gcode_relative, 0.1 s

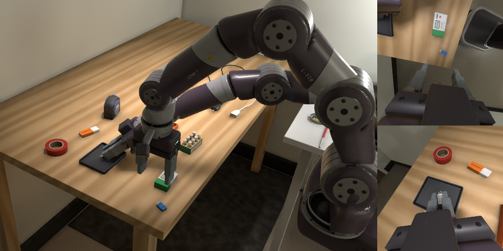R 669 221 23, 57 46 -68, 63 -78 0, 14. L 440 297 128, -1 -4 -100, -99 -17 1, 62. Camera 16 866 731, 44 -71 -55, -81 -58 11

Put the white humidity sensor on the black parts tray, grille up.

T1 G91 G1 X0.1 Y0.1 Z0.9 A0.0 B0.0 C0.0 S8.3
